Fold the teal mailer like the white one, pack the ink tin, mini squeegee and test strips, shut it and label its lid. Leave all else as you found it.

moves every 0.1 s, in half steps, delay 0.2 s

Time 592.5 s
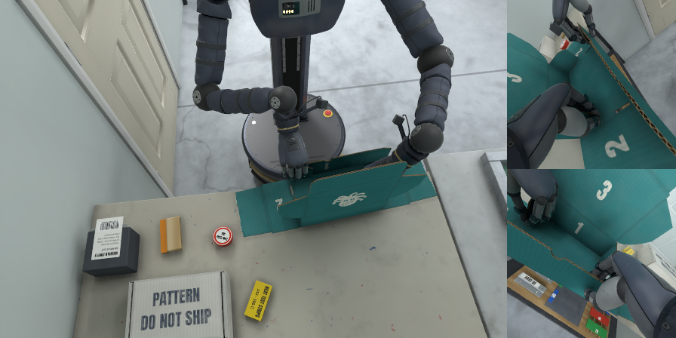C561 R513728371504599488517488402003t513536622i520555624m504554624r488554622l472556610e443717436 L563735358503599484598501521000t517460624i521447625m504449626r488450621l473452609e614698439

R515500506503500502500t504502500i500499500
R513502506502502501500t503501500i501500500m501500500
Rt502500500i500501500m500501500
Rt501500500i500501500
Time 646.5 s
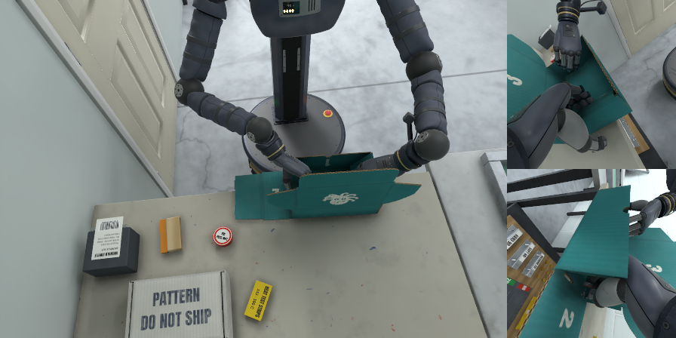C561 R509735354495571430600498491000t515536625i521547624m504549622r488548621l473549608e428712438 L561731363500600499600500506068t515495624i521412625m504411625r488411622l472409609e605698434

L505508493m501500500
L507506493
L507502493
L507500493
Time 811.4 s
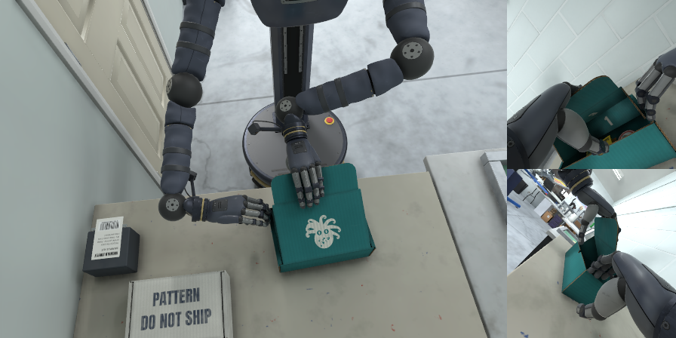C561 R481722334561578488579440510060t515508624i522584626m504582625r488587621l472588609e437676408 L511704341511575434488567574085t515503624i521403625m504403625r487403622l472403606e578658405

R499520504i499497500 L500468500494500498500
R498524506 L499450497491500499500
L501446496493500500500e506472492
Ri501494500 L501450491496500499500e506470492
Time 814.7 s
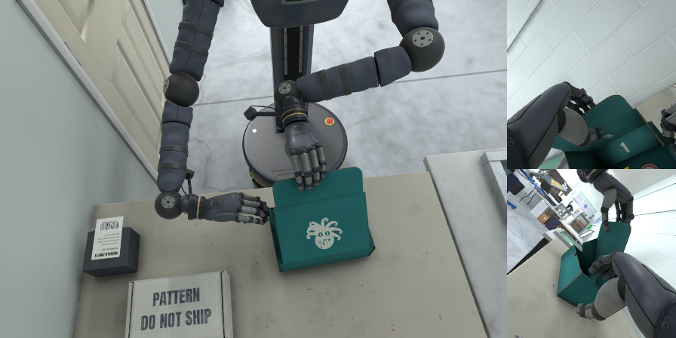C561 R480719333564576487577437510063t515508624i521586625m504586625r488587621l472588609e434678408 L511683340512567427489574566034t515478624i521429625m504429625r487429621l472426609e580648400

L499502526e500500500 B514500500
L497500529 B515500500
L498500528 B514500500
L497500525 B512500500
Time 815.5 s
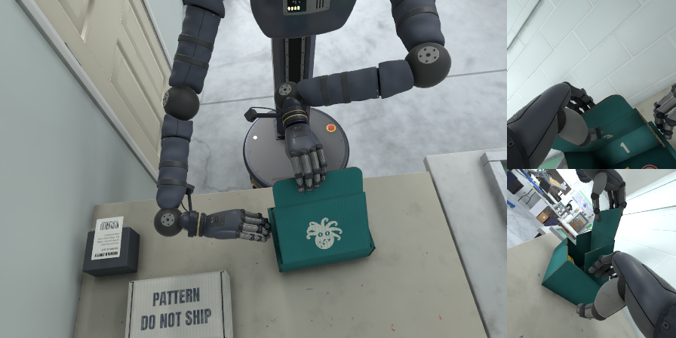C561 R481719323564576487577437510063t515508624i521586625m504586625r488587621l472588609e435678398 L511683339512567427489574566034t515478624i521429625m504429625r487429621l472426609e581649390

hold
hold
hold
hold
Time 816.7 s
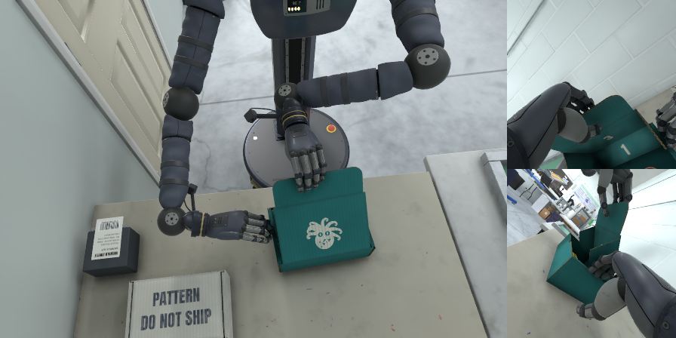C561 R481723324560579487580440507064t515508624i521588625m504586625r488587621l472588609e434680400 L511683338512565425489576564018t515470624i521435625m504438626r487436621l472436609e580649390

R505518503501500506500 L501500498498500499500t500496500i500504500m500506500r500504500l500506500
Ri502494501 Lt500495500i500504500m500506500r500504500l500505500
Ri502492501 Lt500495500i500504500m500506500r500504500l500505500
Ri502491501 L501502498497500501500t500495500i500504500r500504500l500504500
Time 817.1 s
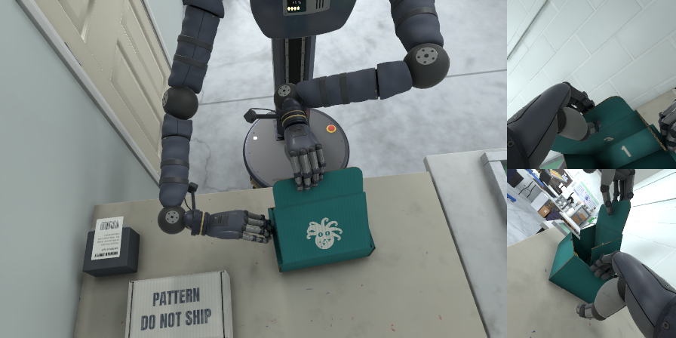C561 R481723324559579487581441506066t515508624i520592625m504586625r488587621l472588609e434680400 L510683338512564424490577564007t515465625i521440625m504445626r487441621l472443609e580650390

Ri502490501 L501506503485500497500t500500499i500504500r500504500l500501500
Ri502489501 L500510507472500495500t500500499i500504500m500501499r500504500e484526506
Ri503488501 L499514509465500495500i500505500r500505500e483542510
Ri503488500 L500514510462500496500i500505500e485550514
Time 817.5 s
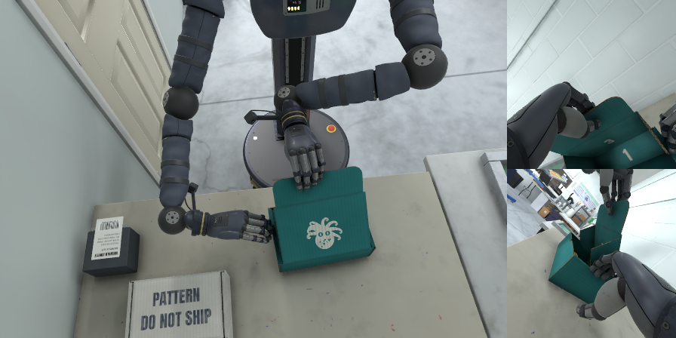C561 R481723324560579487580441506065t515508624i520591625m504586625r488587621l472588609e434680400 L510683339513558420491581558003t515464625i521444625m504448626r487445621l472444610e579650390

Ri502487500 L500514510463500494500t501489497i499504498m500504499r500505500l501502499e486552517
Ri502487500 L500514507463498494500t502478492i499507496m500506497r501503499l501503499e485550519
Ri502487500 L500518507463498494500t503470487i499511494m500508496r501504498e484552520
Ri502486500 L500522510463500494500i499510495r501506498e484552523
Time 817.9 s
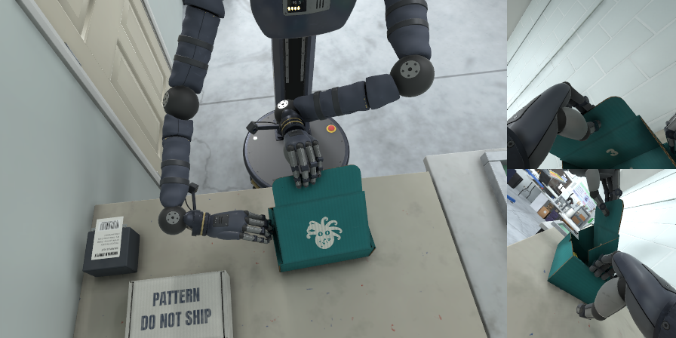C561 R482723324560579486580441506064t515508624i521589625m504585625r488587621l472588609e434680400 L510685341516531406495595531000t515465624i520449624m504450625r487449622l472444610e575662394

Rm500501500 L500526510469500496500t503472488r501505498e483552525
Ri502485500 L500528507477500499500r501506497l501504499e487548525
Ri502485500 L502522501487500501500m501508496
Ri502484500m499502500
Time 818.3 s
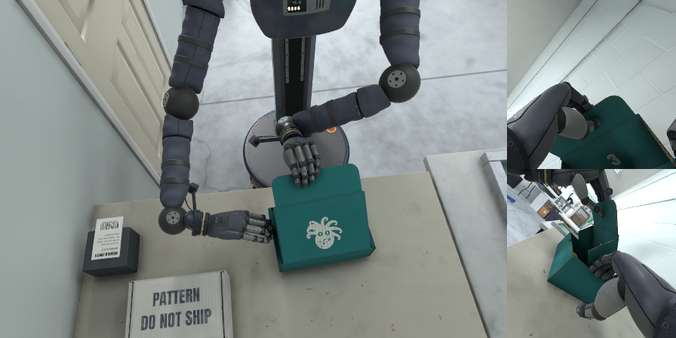C561 R482723324560579486580440506064t515508624i521589625m504585625r488587621l472588609e434680400 L510689343516511402499599511000t515463624i519449624m503450625r487449622l472444610e573670398

Ri502484500
Ri502484500
Ri502483500m500502500
L506506480496500499500e502512508
Ri502482500 L508510467493500500500t503474488l500503499e503522514
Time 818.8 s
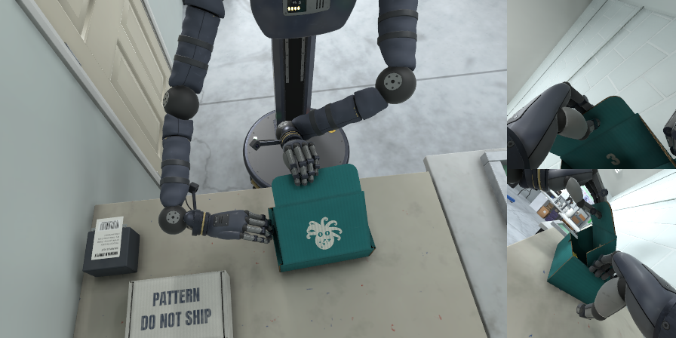C561 R482723324560579486580440506064t515508624i521588625m503586625r488587621l472588609e434680400 L509690344516507402500600507000t515463624i519449624m503450625r487449622l472444610e572674400

Rm501500500 L512504455492500502500e501520513
Rm500499500 L513494446494500501500t503475489m502509495l500503499e504514508
Rm500499500 L510490439e503510507
L508494438499500502500e498510506
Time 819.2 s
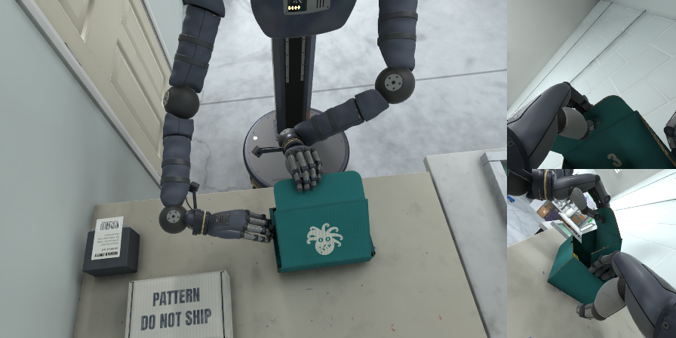C561 R482722324560579486580440506064t515508624i521586626m504587625r488587621l472588609e434680400 L511689338516501401501600501000t515461623i519449624m503449626r486447622l470444610e573677402

Ri501484499 L510498436t502477490m501511494r502508496l501503499e491510506
R499522502 L511502435e488510507
L512502436e485510507
L513504439503498502500r501505498l501501500e485508507
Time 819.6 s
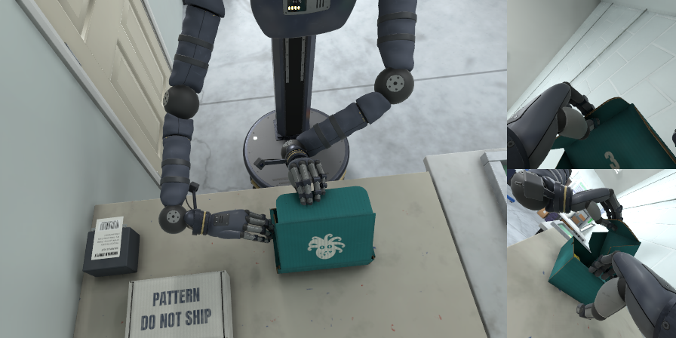C561 R482722324560579486580440506064t515508624i521587626m504586625r488587621l472588609e434680400 L512687327515499401501600499000t515461624i519449624m507449625r487449621l472448609e572679403

Ri501483498 L513508441506498502500e483508508
L514514444e480508508
L516520445508500503500
L516522448509498504500i501510496m498513493
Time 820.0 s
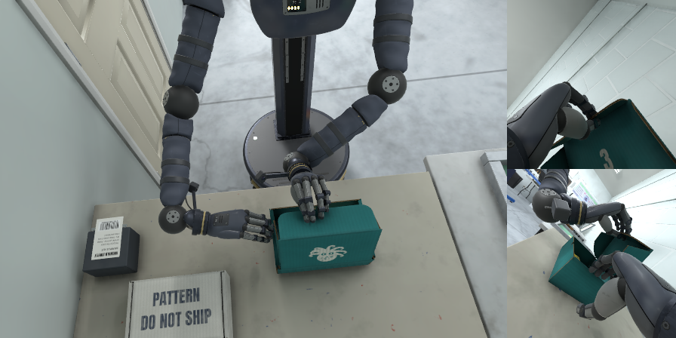C561 R482723324560579486580440506064t515508624i521587625m504586625r488587621l472588609e434680400 L513686317516499401501600499000t516462624i519449624m507448625r487450621l473449609e568681405

L514522461511498502500
Ri502483499
Lm497516492
hold
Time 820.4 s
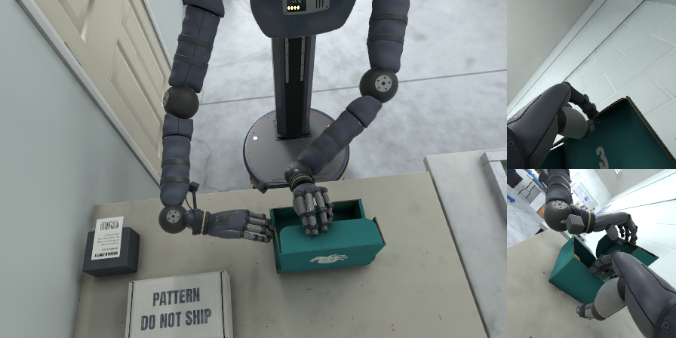C561 R482723324560579486580440506064t515508624i521587625m504586625r488587621l472588609e434680400 L514686311516500401500600500000t517461624i522447625m508446626r487449622l473449609e564680404

Ri502482499 L511518491t499482493i499508497m498513494r501504498
L508514506506504502500t500494498i499503499m502505498r500502499
L504510519506508502500t500501500i500499500m504499500r500499500l500499500
L500504529506508502500t500502500i500498500m504498500r500498500l500498500
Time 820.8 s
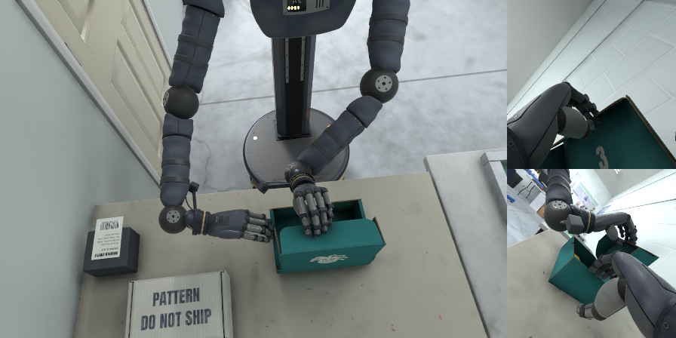C561 R482723324560579486580440506064t515508624i521587625m504586625r488587621l472588609e434680400 L514686311515500401501600500000t517461624i522447625m504446626r487448622l473449609e564680404

Ri501482499 L496496534505508503500t500503500i500498500m503497500r500497500l500496500
L495490540506506502500t500504500i500497500m502496500r500496500l500495500
R498520503 L494488544511502502500t499512501i500487500m501486500r500484499l499485501
R499510502 L494486547518500502500t498520500i500479499m499483499r499473499l499479501
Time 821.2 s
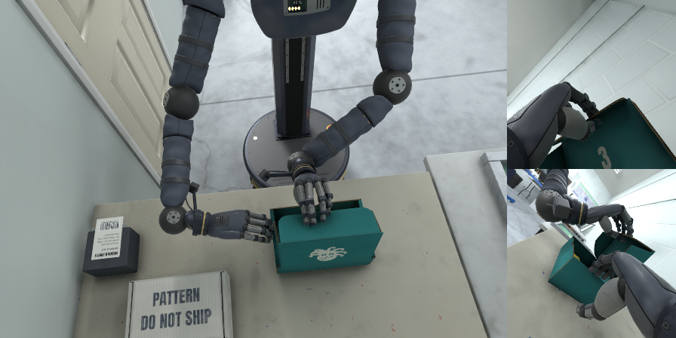C561 R482722324560579487580440506064t515508624i522587625m504586625r488587621l472588609e434680400 L513686320510503401500600503008t517465624i522442625m509442627r487444622l473445609e575682405

R501500503i500482499 L495484550522500503500t498525500i500477499m497475499r502473499l499477502e540502505
R502494504501508506500 L494482552527500504500t499527500i500473500m497477499r501477500l499474498e535502505
R503492507501514506500 L494482552532500503500t500526500i499474501m497474500r501480500l500475494e529504508
R501496506501512503500i499490499 L494482544537500503500t500520499i499481500m497478500r500482500l501481493e522504507
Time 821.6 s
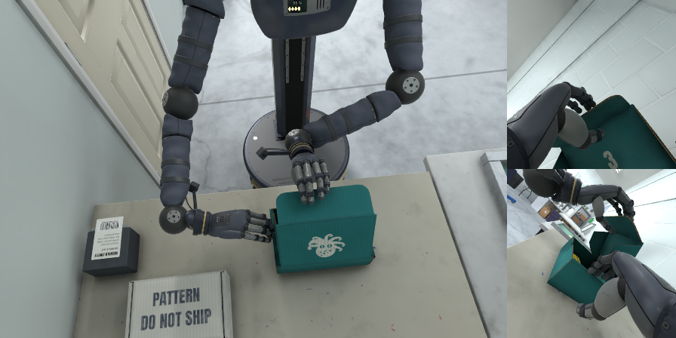C561 R483721324559580487581441506061t515508624i522581626m504586625r488587621l472588609e433681401 L513683329510516402499599516052t515486624i522420625m507420626r487417621l472421611e581683406

R500500500499504502500i499499500 L495480533537500503500t500512498m498486499l501488494e512500503
R501502498i499513501 L499480516537500503500i499496499m499494499r500493500e505496496
Ri500515501 L501476503535500505500r500496500e500490493
Ri500511500 L501474496535500505500e495486489
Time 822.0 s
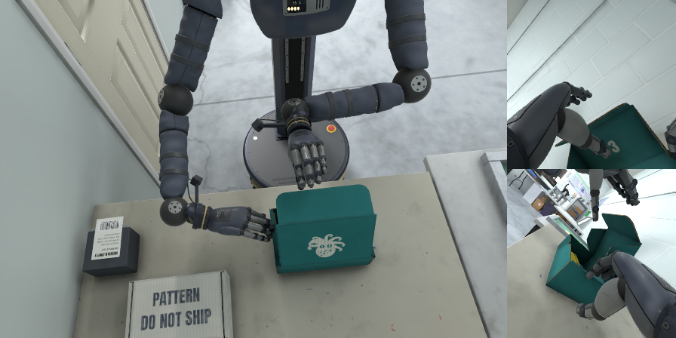C561 R483720325557581483582443500057t515508624i521575625m504586625r488587621l472588609e429683406 L511680338509544411496590544096t515511623i521397625m504394625r488396622l473398604e586683407

Ri500505500 L498472492537500503500t500501500e490482486
L499476487535500502500e487482484
L501478484535500502500e485480483
L502482482537500503500e482480483
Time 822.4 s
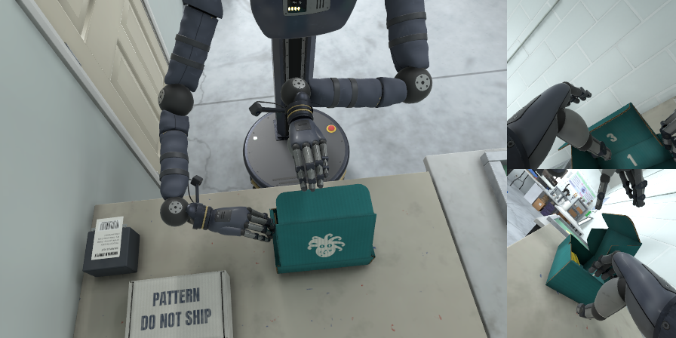C561 R483721325556581483582443500063t515508624i521586626m504586625r488587621l472588609e429683406 L511675337507566425494575566096t515512623i521396625m504394625r487393622l473398604e584680404

L502484482537500503500e482478483
L502492482537500503500e481478485
L501496481537500503500e479478485
L503500478537500503500e479478485
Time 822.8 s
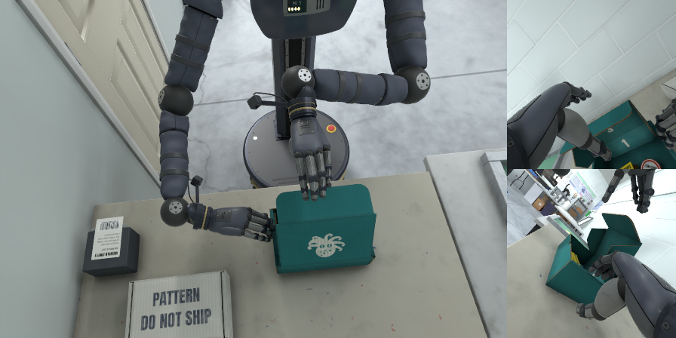C561 R483721325556581483582443500063t515508624i521586626m504586625r488587621l472588609e429684406 L512673334506582443493557582096t515512623i521396625m504394625r487393622l473398604e582676402

L503500478535500505500e477476484
L503504478535500505500e477474484
L502504479534500504500e482466483
L502502487521500502500e492474487
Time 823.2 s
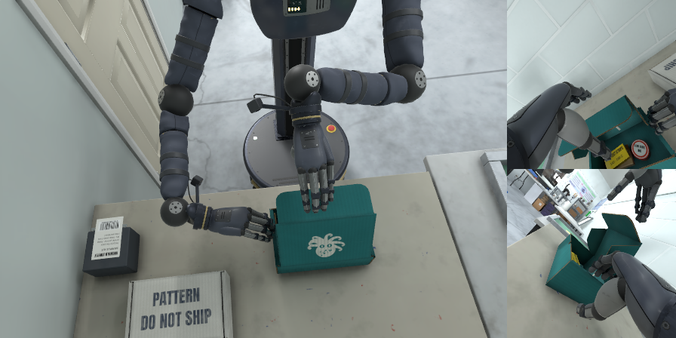C561 R483721325556581483582443500063t515508624i521586626m504586625r488587621l472588609e429684406 L512674330503595470491530595096t515512623i521396625m504394625r487393622l473398604e576670397

hold
hold
hold
R499508502 L500524490512500501500e505484493
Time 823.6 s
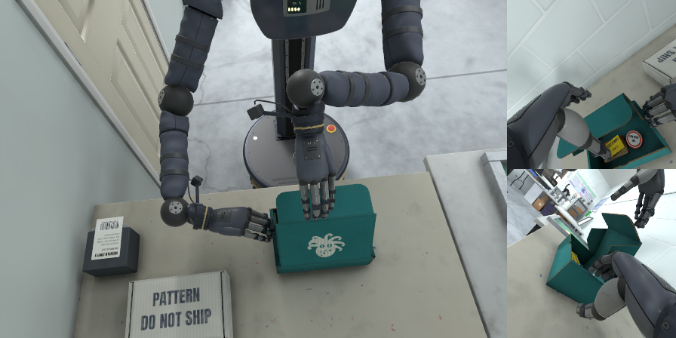C561 R483721325556581483582443500063t515508624i521586626m504586625r488587621l472588609e429684406 L512674329502598480491520597096t515512623i521396625m504394625r487393622l473398604e575667396

R499516502 L499546480523500501500e506470487
R500522500500502500500 L501556484523500501500e507476490
R498520499 L501558496518500502500e504500501
R499520502 L499552516511500502500
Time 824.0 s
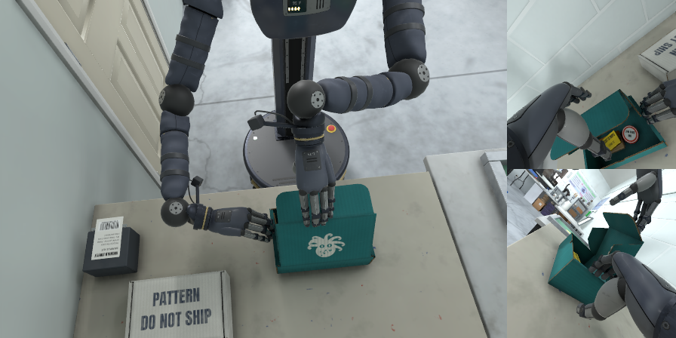C561 R483722325557581483582442501064t515508624i521587625m504587625r488587621l472588609e430684406 L512680327501599490491510599096t515512623i521396625m504394625r487393622l473398604e575664394

Ri500496500m500497500 L499546530
Ri500494500m501495500 L497542537
Ri500493500 L498542535
Ri500492501m501494501 L498544528i501498499
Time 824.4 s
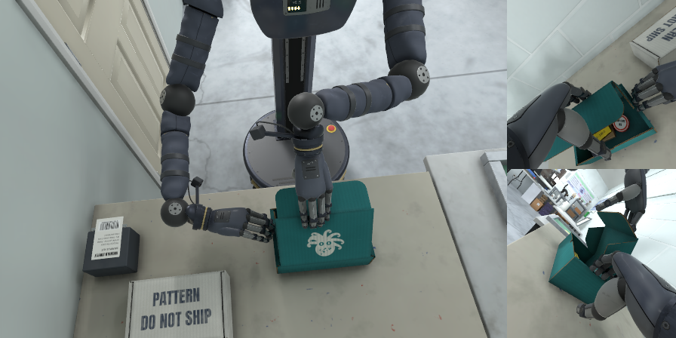C561 R482723325558580482581441500067t515508624i521590625m504590625r488587621l472588609e430684406 L511691332500600496491504600096t515512623i521396625m504394625r487393622l473398604e576666396

Rm501493501 L498546518500500500500i501497499
Ri500492501 L499534504496500499500
Ri500491500m501493500 L501522491491500499500
Rm501492500 L501516484491502499500
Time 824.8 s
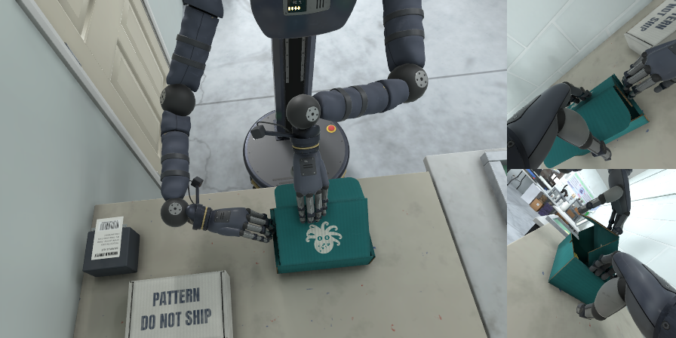C561 R482723325558579482581441500066t515508624i521589625m504589626r488587621l472588609e430684406 L511700337500600494491506599096t515513623i521394624m504394625r487393622l473398604e579674400

Ri500491500 L501516484491500499500i500501500
Rm501492499 L501516484488500499500
Ri500491500 L502518482487500498500
Rm501492499 L501520481487500498500t500498501
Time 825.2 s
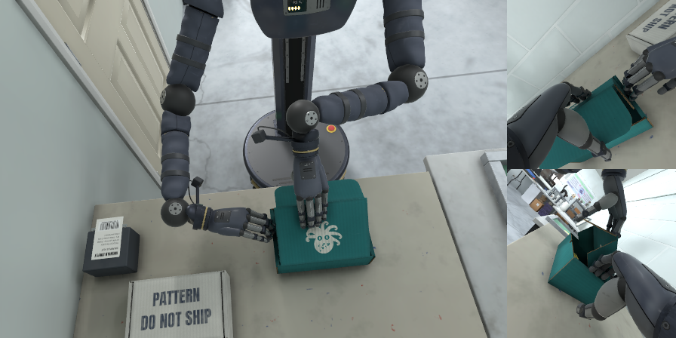C561 R483723325558579482581441500065t515508624i521587625m504588626r488587621l472588609e430684406 L511703334501599486491514599096t515514622i521396625m504394625r487393622l473398604e580675401

L501522481488500499500t500497501i500497499
L501522481493500500500t500496502i500496499
Rm501492500 L502520479496500499500
L500512486t500496501
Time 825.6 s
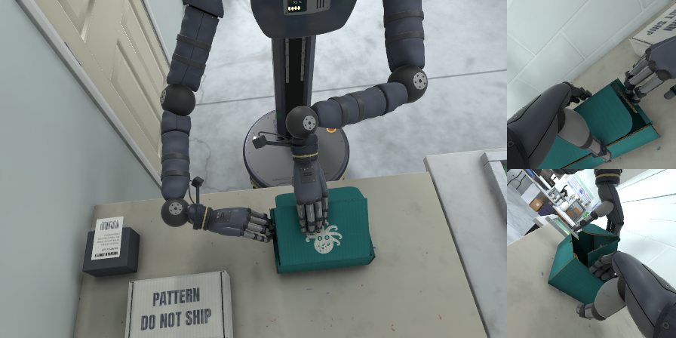C561 R483723325558579482581441500064t515508624i521587625m504587625r488587621l472588609e430684406 L512707331502598478492522597096t515514622i521395625m504394625r487393622l473398603e580677402

L500506493t500495502
Ri500491501 Li500501500
hold
L501502496497500501500t500496501i500508501m500504500r500504500l500504502e504496498
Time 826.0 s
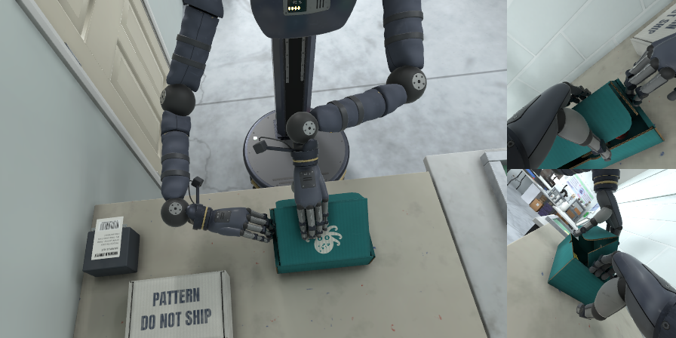C561 R483723325558579482581441500064t515508624i521586625m504587625r488587621l472588609e430684406 L512708329502597477492523597096t515512623i521394624m504394625r487393622l473398603e580678402

L499504497490500500500t500498500i500509501m500505500r500505500e509500501
Rm501492499 L498504499484500499500t500501500i500504501m500505500r500505500l499504502
L499510497479500498500m500505500r500505500l499500500
Ri501491500 L499512494481500499500m500505500r500505500
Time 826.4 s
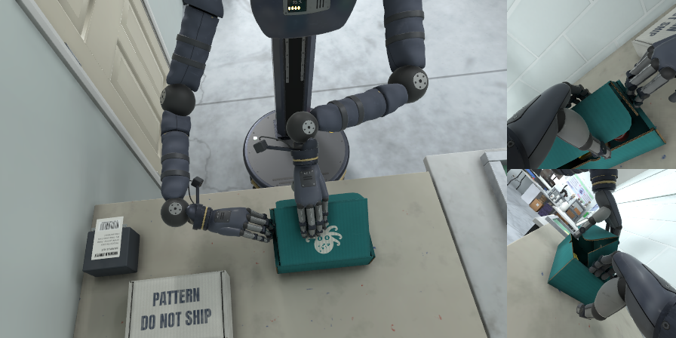C561 R483722325558579482581441500064t515508624i521586626m504587626r488587621l472588609e430684406 L512708329502596471492529595096t515512623i521400625m504398625r488398622l473404606e581678403

Rm501492499 L500514493482500498500t500486503i500507501m500501500r500506500l499500500
L500514490484500499500
Ri500491499 L501518484496500499500t500487503r500503500
L501522481507500500500t500491501i500506500m500501500r500503500l500499500
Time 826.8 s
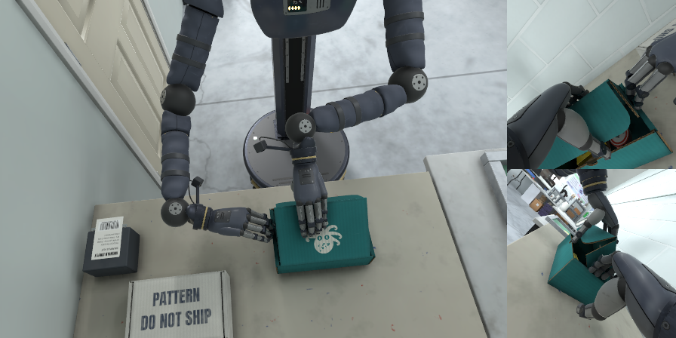C561 R483722325558579482581441500063t515508624i521586626m504586625r488587621l472588609e430684406 L512710328504591458492542590089t515506624i521403626m504401625r488405622l472406607e582680405

L502522479512500501500i499507501m500502500
Ri500492500 L502524479511500502500t499492501i499509501m500503500l500499500
L502530482503500499500t500491501i500510501m500503500r500504501l500502501
L502532489496500499500t500490501i500509501m500503500
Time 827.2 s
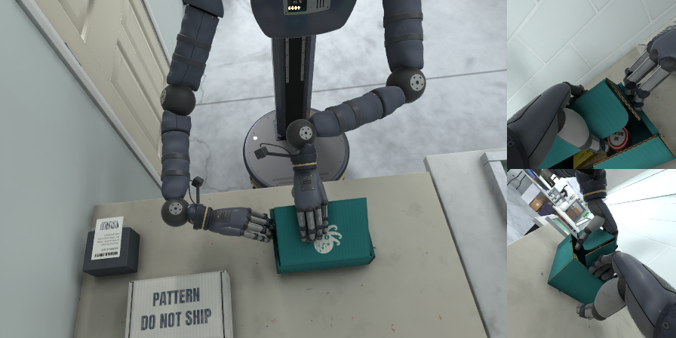C561 R483722325558579482581441500063t515508624i521585625m504586625r488587621l472588609e430684406 L512712325503592461492539592084t515502625i521404625m504402625r488405621l472405607e581680404

L501526496496500499500t500490500i500509501m500503500
Lt499494500i500507501m500502500r500501500
Lt499499500i500506501m500500501
Lt499502500i500504501m500499501
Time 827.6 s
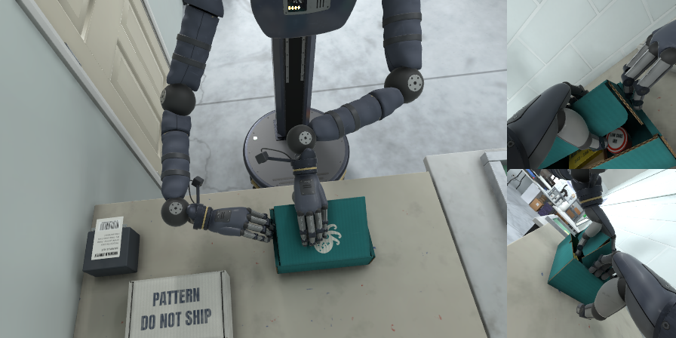C561 R483722325558579481581441500063t515508624i521586625m504586625r488587621l472588609e430684406 L512715323503590457492544590077t515496625i521405625m504404625r488406622l472407608e580681405

Ri500493501 Lt499499500i500508501r500503500
R498522499 L500516500497500501500t500487501i500515501m500506500r500505500
R498524499m501493500 L501518503488500499500
Rm500493500 L502518501489500498500t500485500i500516501m500507500r500506501l500501500
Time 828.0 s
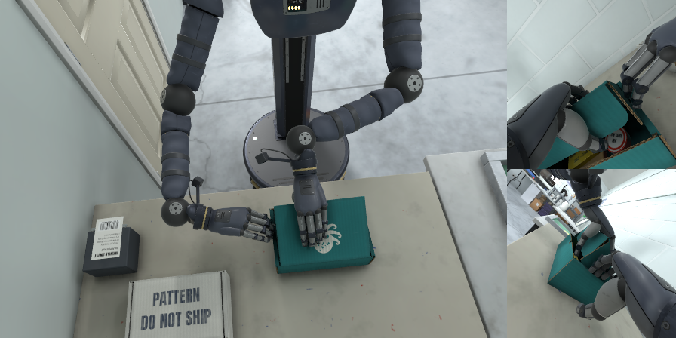C561 R483722325558579482581441500063t515508624i521586626m504586625r488587621l472588609e430684406 L512716324503589455492545589079t515498625i521405625m504403626r487406621l472407608e580682406

R500524500 L501516498494500498500t499487500i500517501m500506500r500506501l500502501e502502501
L501514496503500499500t499488499i500518500m500507500r500506500
R500524500i500491500 L500512493509500501500t499487498i500520499m500508499l500503501
L500510493t499487498r500506500
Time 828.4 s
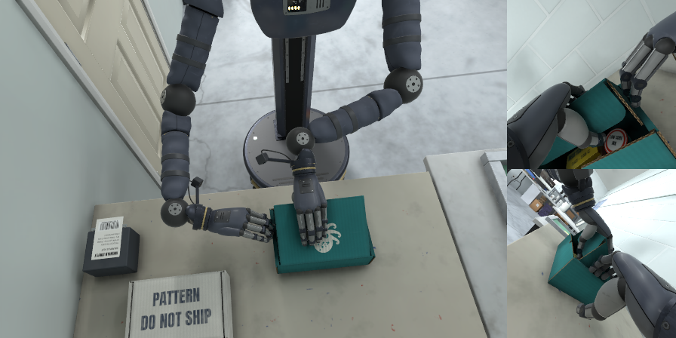C561 R482723325559579482580440501064t515508624i521587626m504587625r488587621l472588609e431684406 L512716323504585448493553585066t515488626i521408626m504406626r488409622l473409608e581683406

Rm501492499 L499510497509500501500t500488498i500515500r500504500
L500506500t500494499i500511500m500503500r500503500
L499504504t500502500i500507501m499500501
Ri501491499m500491499 L499502509t499507500i500505500m499499500r500502500
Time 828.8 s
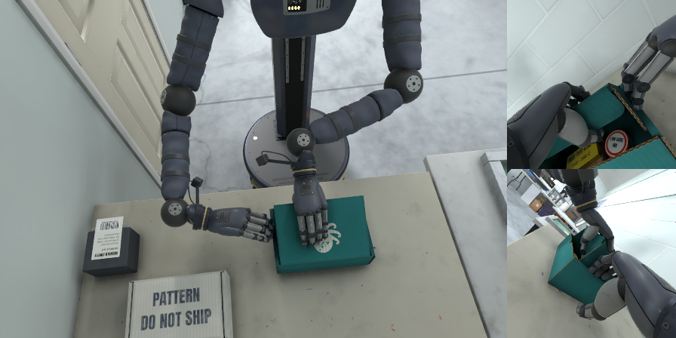C561 R483723325559579482580440501064t515508624i521587626m504587625r488587621l472588609e431684406 L512716322504586450493550586053t515479624i521412625m504411625r488413621l473412609e580682406

L499498516t499509500i500504500m500498500r500501500
L498498521t499507500i500504500
L496500519t500505500i500504500m500499500r500501500
Ri500491500 L496506517t500503500i500504501m500499500r500501500
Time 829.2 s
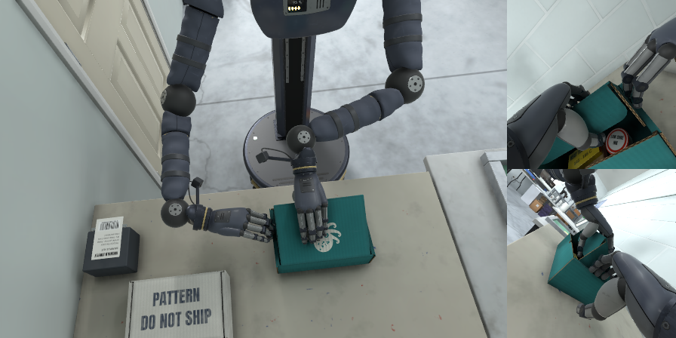C561 R483723325559579482580440501064t515508624i521586625m504587625r488587621l472588609e431684406 L512715325504587451493549587069t515492625i522409625m504407625r487410621l473412609e582683406

Rm500491500 L495510514t500499500i499507501m500501500
Ri500491501 Lt500493500i499512501m500503500
Lt500484500i499519500m500508500r500505501
L498506503t501472498i499525499m500511500r501507501
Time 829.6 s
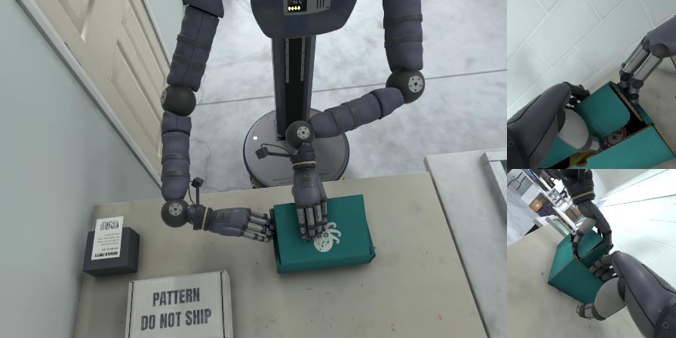C561 R483723325559579482580440501063t515508624i521586625m504586625r488587621l472588609e431684406 L512715327504587451493549587077t515497624i521405625m504404625r487408621l473412609e582684407

Lt501471497i499526499m500512500r501508501
Lt500482497i500519499m500510499r500503500l500502500
Li500516499m500509499r500502499l500510500
L498506499503500499500t499499499i500513499m500506499l500511500
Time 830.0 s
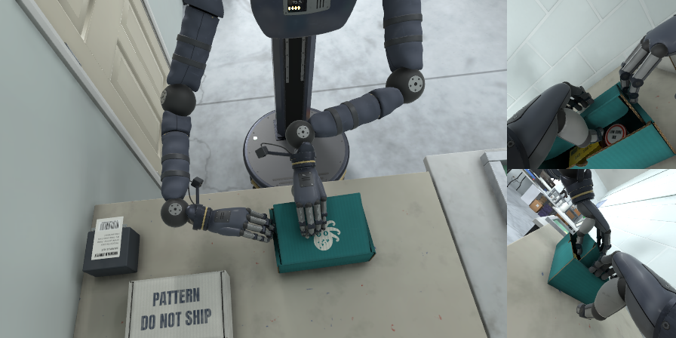C561 R483723325559579482580440501064t515508624i521586625m504587625r488587621l472588609e431684406 L512715327504587451493549587046t516476624i521416625m504415625r488415622l473412609e582684407

L497506501t499502500i500510499m500503500
Lt499504501i500507500m500501501r500501500
Lt499504501i500506500m500500501
Lt500503500i500506500
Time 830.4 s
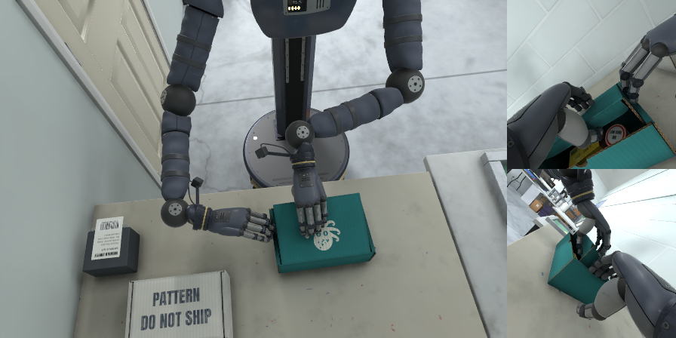C561 R483723325559579482580440501064t515508624i521586625m504587625r488587621l472588609e431684406 L512715327504587451492549587046t515479624i521419625m504418625r488416621l473423609e582684407

Rm501490500 Lt500501500i500506500m500499500
Ri500490500 Li500505500
Lt500499500m500501500
Lm500501500
